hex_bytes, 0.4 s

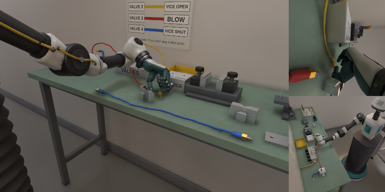R 63 305 707, 0 73 -68, 100 0 1, 6, tips 18 32 104, 18 63 106, 6 43 73, -10 40 65, -21 39 58. Base. Camera 1181, 0 41 91, 100 0 0

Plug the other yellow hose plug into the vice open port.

84480687A800800800DCC800800800800800800800800800800800800800800800800800800
